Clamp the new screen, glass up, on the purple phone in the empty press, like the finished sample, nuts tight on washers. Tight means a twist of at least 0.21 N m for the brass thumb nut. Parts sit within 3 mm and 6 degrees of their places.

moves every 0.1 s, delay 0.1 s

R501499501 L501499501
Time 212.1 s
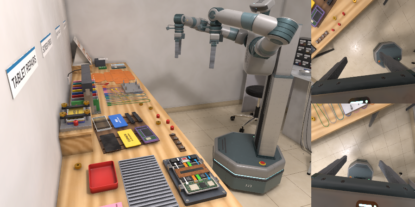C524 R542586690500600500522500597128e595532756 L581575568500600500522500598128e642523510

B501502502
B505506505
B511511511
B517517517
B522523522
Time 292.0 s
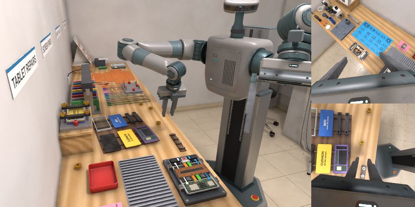C524 R518627509490594532595500531033e465550549 L573567354481588456408500539128e668502407

B508525500
B507519500
B505513500
B503508500
hold
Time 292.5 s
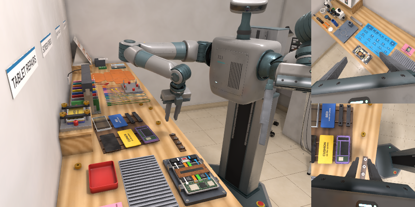C524 R521627498490594532595500531033e468550536 L576567342481588456408500539128e671502394

hold
hold
hold
hold
R495500504500500500540
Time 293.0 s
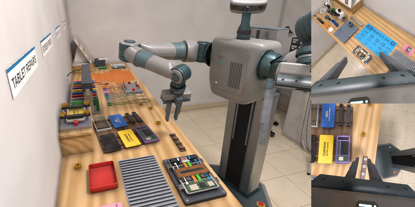C524 R521627498490594532595500531033e468550535 L576567343481588456408500539128e672502393

R488500509499500500540
R476500517497499499540
R465501524496498499517
R453502530494498498500
R445502535494498498500 L500498502
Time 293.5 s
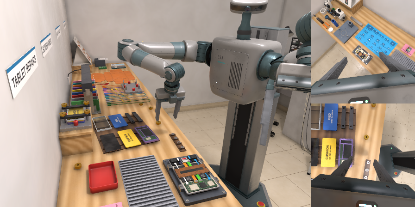C524 R513627502491595529595500532083e465551544 L576567342481588456408500540128e672502393

R440502538493498498500
R439502539493497498500e493501589
R438503540493497498500
R438502539493497498500
R438502540493497498500
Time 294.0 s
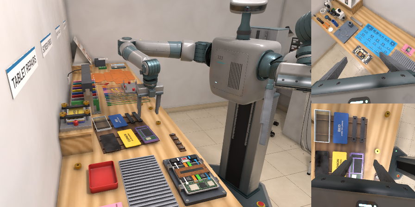C524 R489629516494598520594499535083e460552577 L576567342481588456408500540128e672502393

R438502540493497498500
R438503540493498498500
R438503540493498498500e517504561
R439502538493498498500
R441503537493497499500
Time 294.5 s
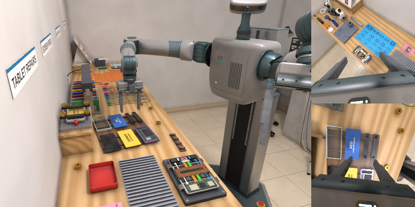C524 R465630531497599510592499538083e465554607 L576567343481588456408500540128e672502393

R448507534494497499500
R456513529494498499500
R469519521496498499500
R480523513496499499500
R490522507
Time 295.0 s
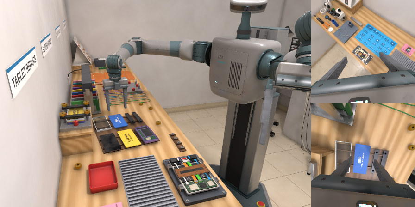C524 R447633541500600502591499541083e470557621 L576567343481588456408500540128e672502393

R496517503
R499511501
hold
hold
hold
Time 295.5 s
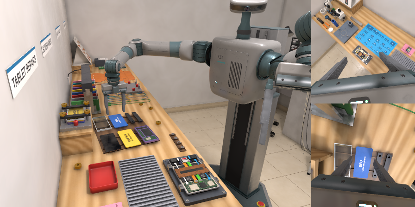C524 R444640543500600500591500541083e471560623 L576567343481588456408500539128e671502393

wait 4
R501499500
hold
hold
R502503500
R502508500
R502515500
R502520500499499500500
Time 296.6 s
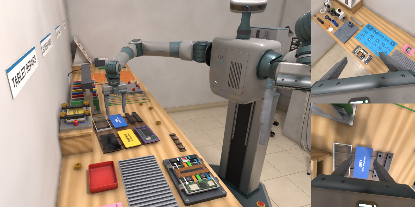C524 R445642543500600500591500541083e471560622 L576567343481588456408500539128e671502393

R501520500
R501518500e498505495
R501513500e498501496
R501509500e498500496
Re499501498
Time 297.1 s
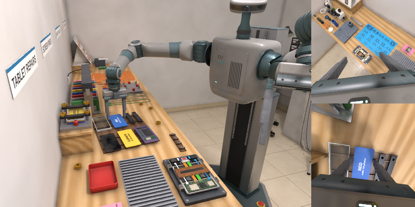C524 R445649543500600500591500542083e471562622 L576567343481588456408500539128e671502393

hold
hold
hold
R501501500500500500487
hold
hold
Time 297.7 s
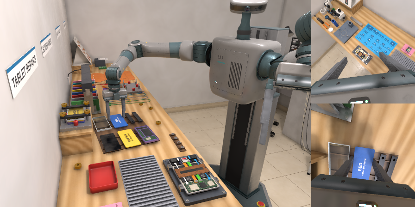C524 R445650542500600500591500542074e470562621 L576567343481588456408500539128e671502393

hold
R501500501500500500494
R501495501
R501486501
R501471503
R501458508500501500500
R501450520
R502449535500502500500
